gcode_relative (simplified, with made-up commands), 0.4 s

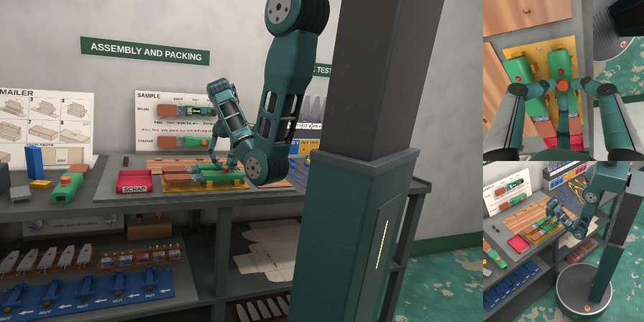R 352 -86 91, -1 -1 -100, -40 92 -1, 29, tips 0 -23 152, 20 11 152, -20 11 152. Base. Camera -313 537 357, 67 -70 -27, -70 -71 8

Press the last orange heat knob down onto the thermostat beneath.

G91 G1 X-7.8 Y17.6 Z2.2 A0.0 B0.0 C0.0 S30.2
M100 (middle) -1.4 0.0 0.0
